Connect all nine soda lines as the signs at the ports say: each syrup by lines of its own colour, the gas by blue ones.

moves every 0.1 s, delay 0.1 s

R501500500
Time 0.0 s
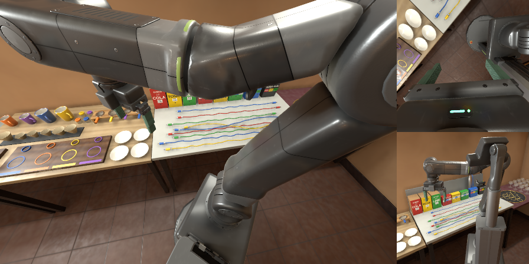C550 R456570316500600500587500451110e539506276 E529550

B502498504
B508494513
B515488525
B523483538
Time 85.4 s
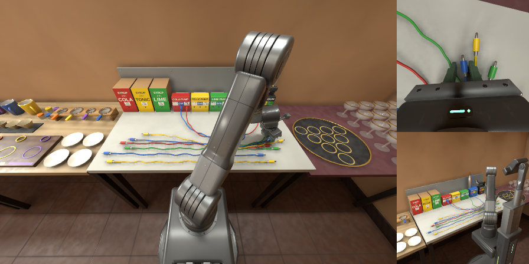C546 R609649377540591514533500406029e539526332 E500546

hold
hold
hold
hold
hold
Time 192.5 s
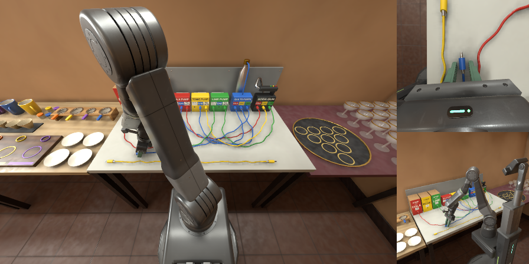C546 R423649351458591495488500599027e472515313 E500546

hold
R501500499
hold
R501497499500501500500
R504479500500505500500
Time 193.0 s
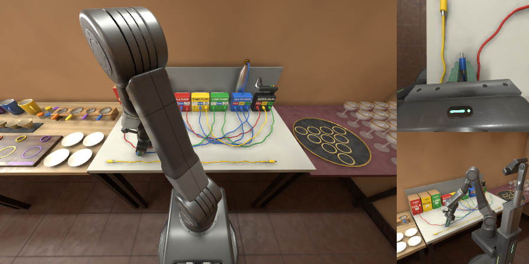C546 R423649351458591495488500599014e472515313 E500546

R510461504500510500500
R523461511500514500500
R536472521500517500500
R543485528500518500500
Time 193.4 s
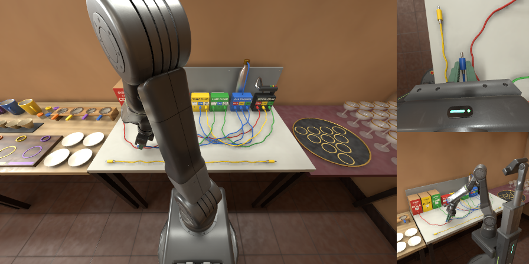C546 R429635355457590502505500600014e483510304 E500546

R546493530500518500500
R548496531500518500500
R548497531501518500500
R548497531501518500500
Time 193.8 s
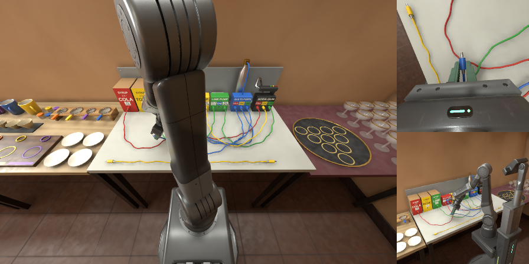C546 R449631368459590513531501595014e491509301 E500546

R548497532500518499500
R549498532500519499500
R549499532500519499500
R548500531500518500500
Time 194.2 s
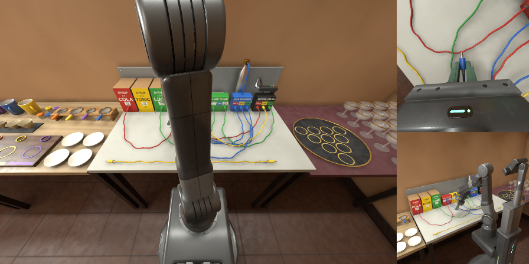C546 R470630381464590524556501583014e495509303 E500546

R548501532500518500500
R549501532501519499500
R549502532501518499500
R548503531500518499500
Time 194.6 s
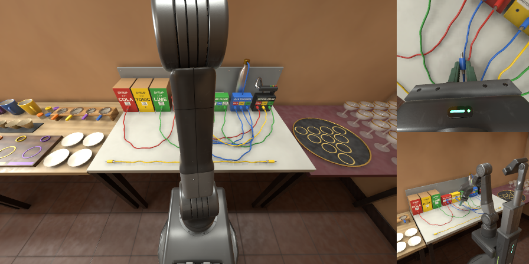C546 R491630395472590533576500564014e498510310 E500546

R548504531500519500500
R548504531501519500500
R549505531501518499500
R548505531500518499500
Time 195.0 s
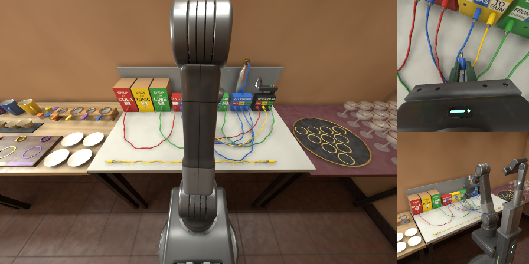C546 R512632408481590540591501541014e503513320 E500546

R547505531500518500500
R546505530500518500500
R542505529501517499500
R531507527501514499500
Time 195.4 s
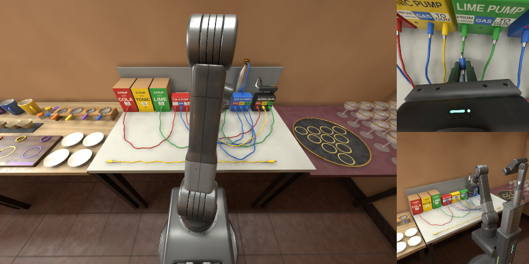C546 R532634421492590542599501515014e509518331 E500546

R519510524500511500500
R508512521500507500500
R502511517501504499500
R499506509
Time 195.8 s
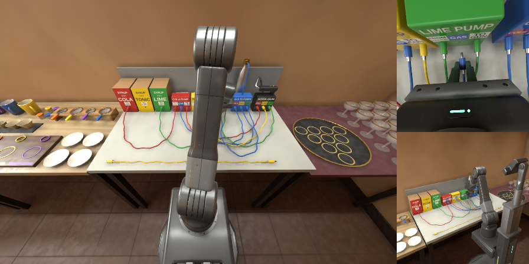C546 R540639432499590543600501501014e512524341 E500546

R499502503
hold
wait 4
R499498498
hold
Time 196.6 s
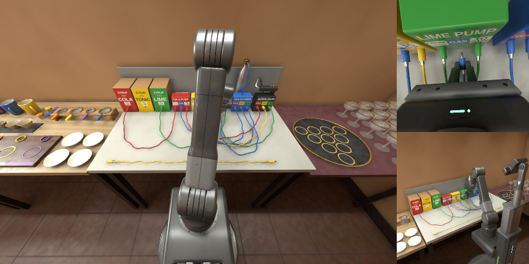C546 R540640434500590544600500500014e512526344 E500546

R499499498
hold
hold
R498498505499501500500
R497497510
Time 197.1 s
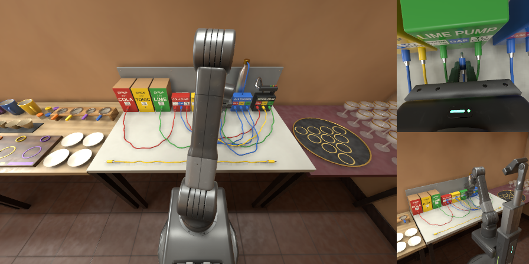C546 R539640433500590544600500500014e512525344 E500546

R498498512
R499499511
R499500511501500500500
R499501512502500500500
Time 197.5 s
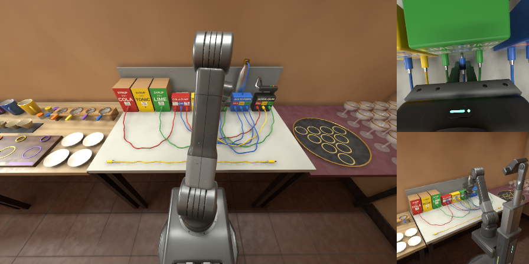C546 R539640438500590543600500499014e511527347 E500546

R500502513502500500500
R500502513503500500500
R500503516
R500503519504500500500
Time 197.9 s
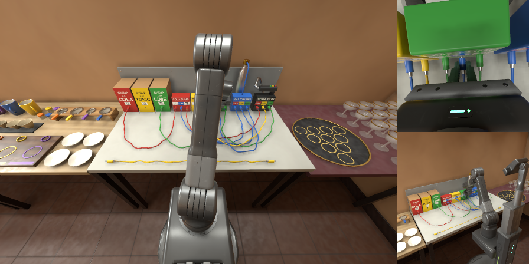C546 R539640441500590544600501499014e512529349 E500546

hold
R500503514504500499500
R500501506502500499500
R500499498499500499500
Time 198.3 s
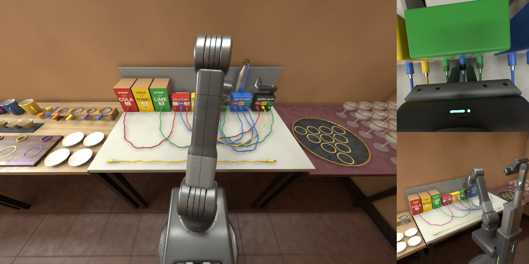C546 R539640443500590543600501499014e512529351 E500546

R500498497
R499498497500500500500
hold
hold
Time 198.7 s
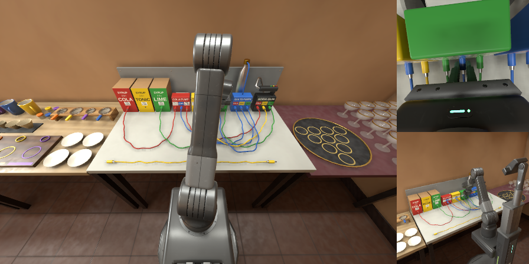C546 R539640441500591542600500499014e511529348 E500546

R499499498500500500513
hold
hold
hold
hold
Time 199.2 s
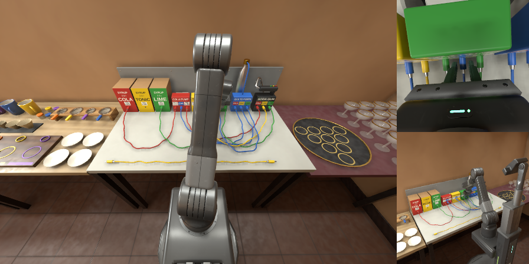C546 R539640440500591542600500499027e511528348 E500546

R500499499
R499490493500498500500
R497473481500496500500
R487467470500492500500
R472475466500488500500
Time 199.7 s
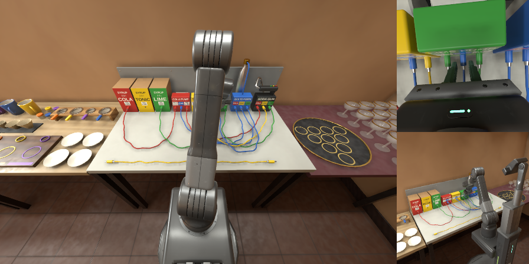C546 R538634437499591542600500502027e511525343 E500546

R460486466500486500500
R454492467500486500500
R451496468500486501500
R451497468500486501500
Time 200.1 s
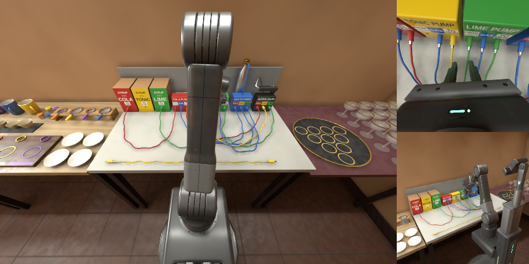C546 R523627423491590542598500521027e505517328 E500546

R452496468499485500500
R452496468499485500500
R452497468500486501500
R452498467500486501500
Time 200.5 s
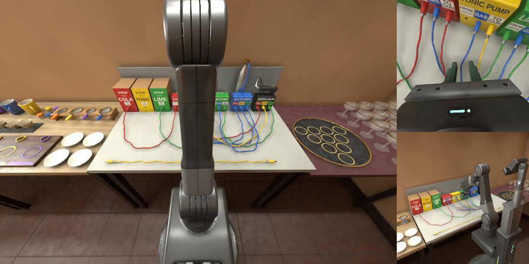C546 R502625409483591538591500542027e500512317 E500546

R452498468500485500500
R452498468500485500500
R452499468499486501500
R452501468499486501500
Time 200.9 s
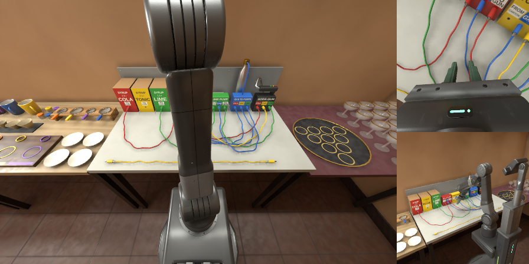C546 R481625396475591534580499560027e496509306 E500546

R452501468500485500500
R452502468500485500500
R452502468500486501500
R451503469499486501500
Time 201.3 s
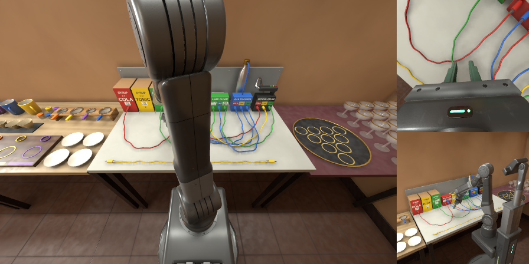C546 R460625382468591528565499576027e494508300 E500546

R452504469499485501500
R452505469500485501500
R452505468500486501500
R452506469499486500500
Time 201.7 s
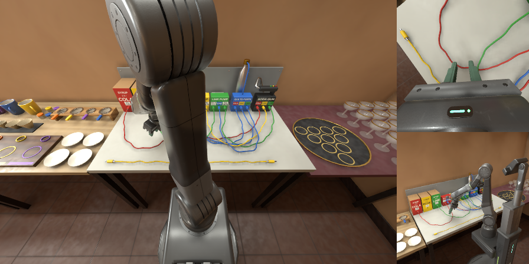C546 R439627368463591520547500588027e491508297 E500546

R452506469499485500500
R452506469500485501500
R453507469500486501500
R452506469499486501500
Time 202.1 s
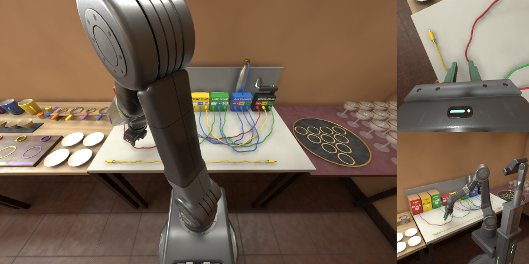C546 R419630355460591511527500596027e483510298 E500546

R454506470499486501500
R459505473500487501500
R470504481500491500500
R486501491
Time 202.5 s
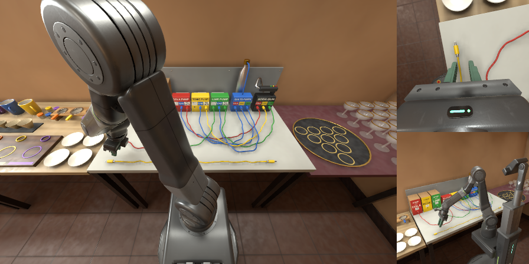C546 R399633342458591503507500600027e473512299 E500546

hold
hold
R501500501
hold
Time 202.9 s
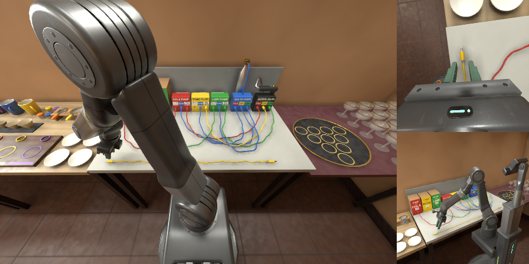C546 R396633340458591501503500600027e471513299 E500546

hold
R502500501
R502500502
hold
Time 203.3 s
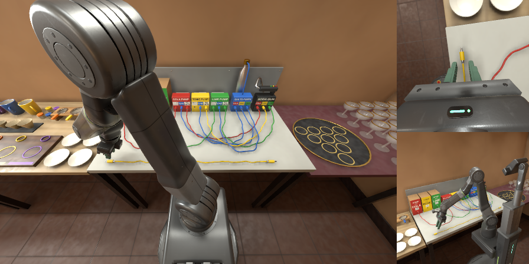C546 R396633340458591501503500600027e471513299 E500546

hold
hold
R497511499500499501500
R493523498500498501500
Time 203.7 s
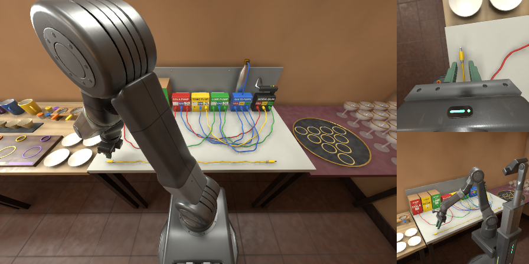C546 R395634340458591501503500600027e470513299 E500546

R491528498500498500500
R490525499500498500500
R491521499
R494515500
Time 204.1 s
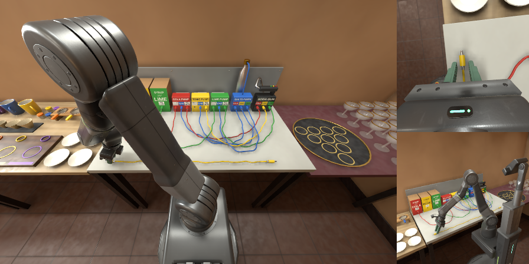C546 R391646340458591500500500600027e461517303 E500546

R497508500
hold
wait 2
R500500500500500500473
hold
